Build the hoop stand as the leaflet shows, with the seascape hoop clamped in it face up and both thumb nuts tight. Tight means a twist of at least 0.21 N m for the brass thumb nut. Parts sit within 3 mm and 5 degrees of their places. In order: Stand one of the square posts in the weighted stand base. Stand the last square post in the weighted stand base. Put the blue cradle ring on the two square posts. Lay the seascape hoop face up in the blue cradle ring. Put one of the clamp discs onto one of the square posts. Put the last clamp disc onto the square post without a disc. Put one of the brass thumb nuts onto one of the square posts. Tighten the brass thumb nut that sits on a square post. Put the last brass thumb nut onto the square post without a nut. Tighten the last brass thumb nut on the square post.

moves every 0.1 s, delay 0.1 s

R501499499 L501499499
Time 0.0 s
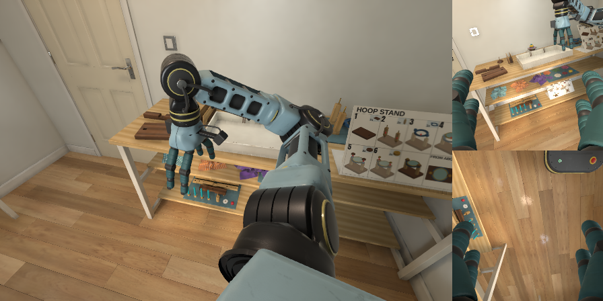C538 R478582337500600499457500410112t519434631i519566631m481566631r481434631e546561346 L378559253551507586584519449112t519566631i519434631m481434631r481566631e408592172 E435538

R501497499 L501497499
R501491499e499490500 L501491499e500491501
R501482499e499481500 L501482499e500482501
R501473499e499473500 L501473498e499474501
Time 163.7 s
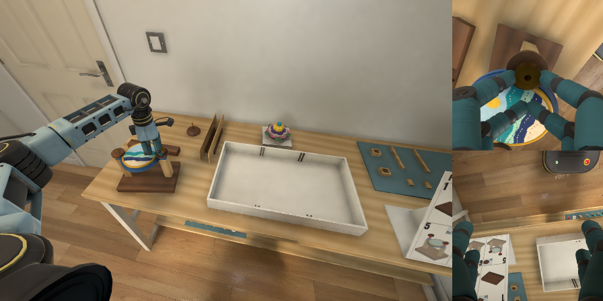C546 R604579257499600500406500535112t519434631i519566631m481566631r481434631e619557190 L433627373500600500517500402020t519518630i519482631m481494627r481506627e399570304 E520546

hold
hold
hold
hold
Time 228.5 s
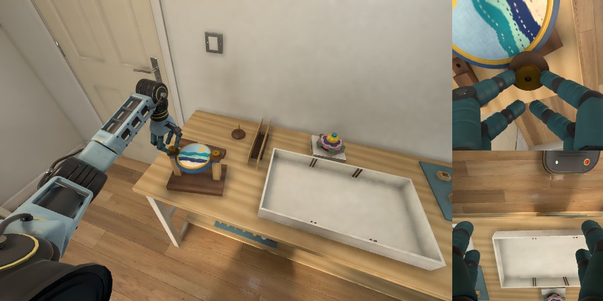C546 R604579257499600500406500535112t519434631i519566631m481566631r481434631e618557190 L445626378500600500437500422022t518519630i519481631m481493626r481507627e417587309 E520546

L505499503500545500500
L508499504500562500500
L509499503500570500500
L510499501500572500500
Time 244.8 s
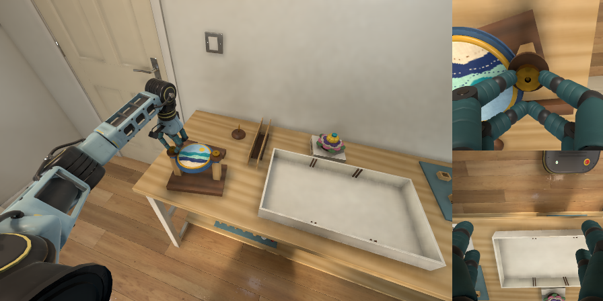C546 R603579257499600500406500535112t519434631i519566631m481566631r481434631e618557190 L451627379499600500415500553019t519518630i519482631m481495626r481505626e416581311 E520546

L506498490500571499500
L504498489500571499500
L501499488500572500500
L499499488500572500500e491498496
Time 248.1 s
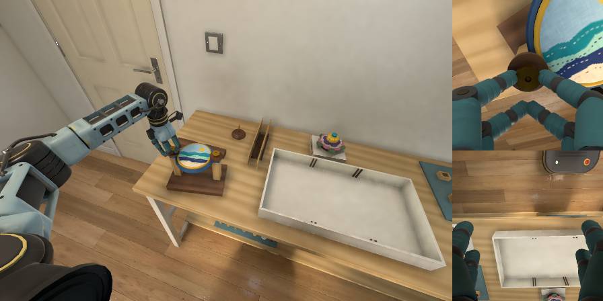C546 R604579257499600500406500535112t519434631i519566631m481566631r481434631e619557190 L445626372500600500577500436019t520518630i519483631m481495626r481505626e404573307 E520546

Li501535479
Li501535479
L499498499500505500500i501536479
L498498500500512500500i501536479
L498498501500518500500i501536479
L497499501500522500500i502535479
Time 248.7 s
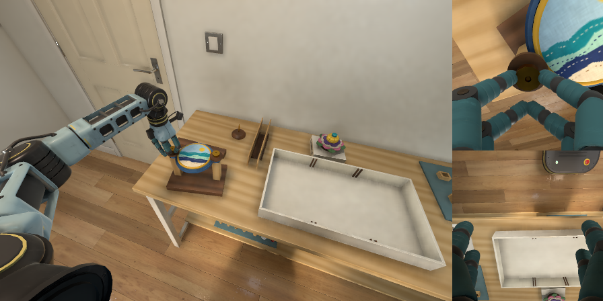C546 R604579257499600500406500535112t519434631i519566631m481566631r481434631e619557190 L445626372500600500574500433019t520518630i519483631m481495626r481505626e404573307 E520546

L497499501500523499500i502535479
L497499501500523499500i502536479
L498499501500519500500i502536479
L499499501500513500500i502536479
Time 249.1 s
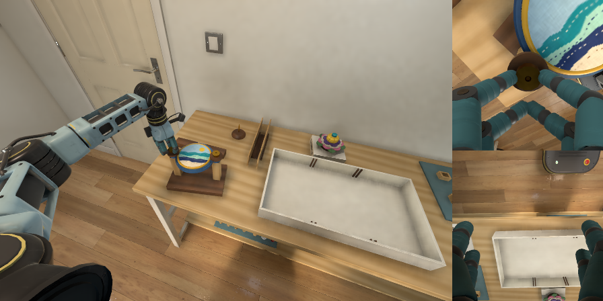C546 R604579257499600500406500535112t519434631i519566631m481566631r481434631e618557190 L444626373500600500556500417019t520518630i519482631m481495626r481505626e404573307 E520546

Li502536479
Li502536479
Li502536479
Li502536479
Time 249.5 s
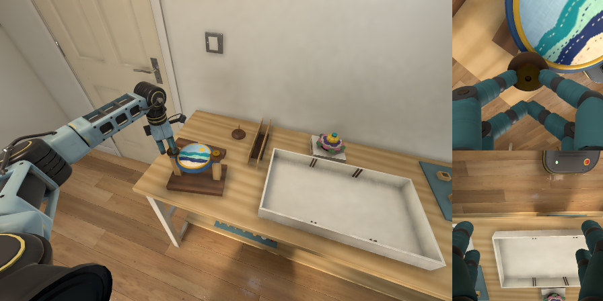C546 R604579257499600500406500535112t519434631i519566631m481566631r481434631e619557190 L444626373500600500547500412019t520518630i519482631m481495626r481505626e404573308 E520546

Lt499482493i502528486m500516491r500484491
Lt499494498i501510496m500506497r500494497
Lt500501500i500499500m500499500r500501500
Lt500503500i500497500m500497500r500503500
Lt500505500i500496500m500495500r500505500
Lt499510501i500491500m500484503r500515503
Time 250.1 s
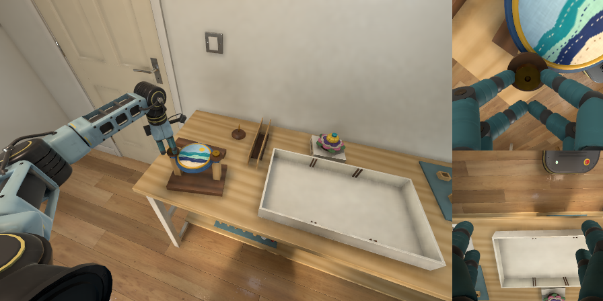C546 R604579257499600500406500535112t519434631i519566631m481566631r481434631e619557190 L444626373500600500546500411026t520521630i519479631m481493627r481508627e404573308 E520546

Lt499507501m500483504r500516504
Lt499503500i500495500m500486503r500514503
Li500499500m500491502r500509502
hold
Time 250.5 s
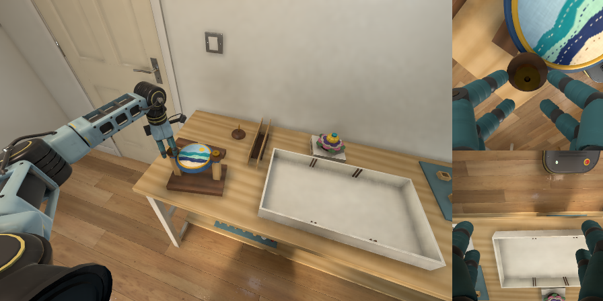C546 R604579257499600500406500535112t519434631i519566631m481566631r481434631e618557190 L444626373500600500546500411040t519528631i519472631m481477630r481522630e404573308 E520546

hold
hold
L500487498501499500500t500501500i500499500m500498500r500502500
L502476496502497500500t500506500i500494500m500493500r500507500
L510465490506487499500t500514500i500487500m500486500r500514500
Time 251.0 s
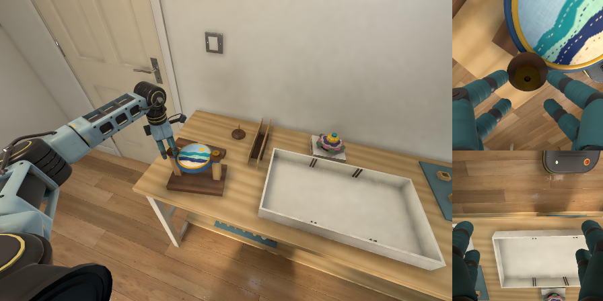C546 R604579257499600500406500535112t519434631i519566631m481566631r481434631e618557190 L444626373500600500546500411040t519528631i519472631m481473631r481527631e404573308 E520546

L518461483510477497500t500505500i500495500m500494500r500506500
L525461477514469495500t500512500i500487500m500487500r500513500
L529462474515464493500t500505500i500494500m500494500r500506500
L531465473516463490500t500516500i500484500m500484500r500516500
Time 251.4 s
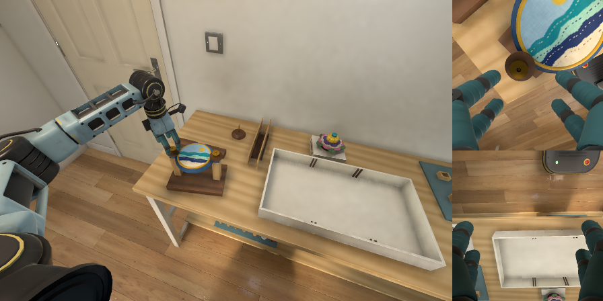C546 R604579257499600500406500535112t519434631i519566631m481566631r481434631e619557190 L449614369501599510563507423060t519538631i519462631m481462631r481538631e400569305 E520546

L531466473516462488500t500505500i500494500m500494500r500506500
L530467474515464487500t500513500i500486500m500486500r500514500
L528470475513467486500
L523475480511473488500i500492499m500492499
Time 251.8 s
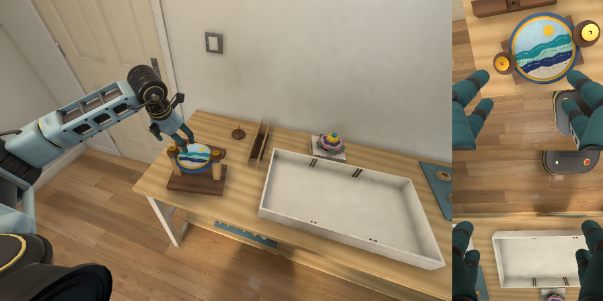C546 R604579257499600500406500535112t519434631i519566631m481566631r481434631e619557190 L459602361504595530590509458085t519551631i519450632m481450632r481550632e396567302 E520546

L517481484508480490500
L510489490505488494500
L505494495
L501498498
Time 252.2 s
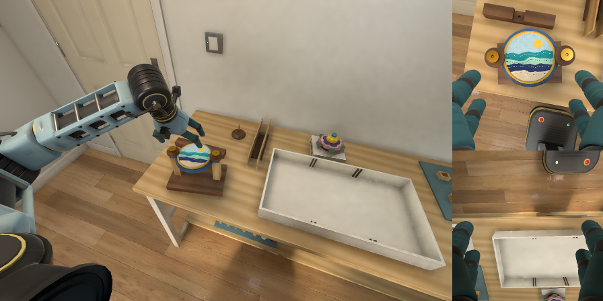C546 R604579257499600500406500535112t519434631i519566631m481566631r481434631e618557190 L465595356506591541599501483100t519558631i519442631m481442631r481558632e395567302 E520546

L500499499500500499500
hold
L499500499
hold
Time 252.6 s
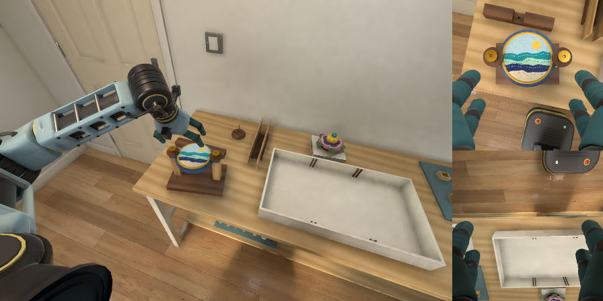C546 R604579257499600500406500535112t519434631i519566631m481566631r481434631e618557190 L466595356507591542599500485100t519558631i519442631m481442631r481558632e396567302 E520546

hold
hold
hold
hold
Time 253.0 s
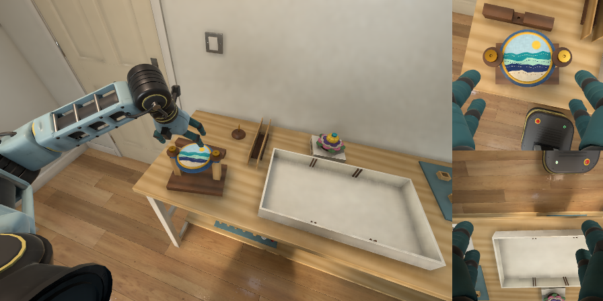C546 R604579257499600500406500535112t519434631i519566631m481566631r481434631e618557190 L466595356507591542599500485100t519558631i519442631m481442631r481558632e395567302 E520546

hold
hold
hold
hold
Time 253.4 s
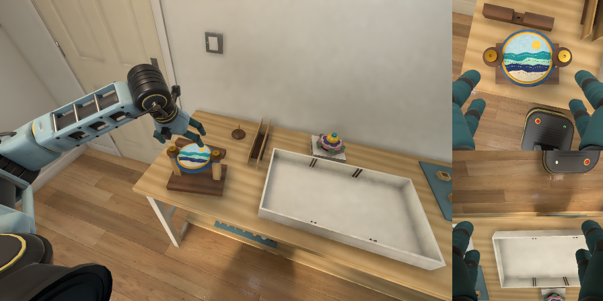C546 R604579257499600500406500535112t519434631i519566631m481566631r481434631e618557190 L466595356507591542599500484100t519558631i519442631m481442631r481558632e395567302 E520546

done
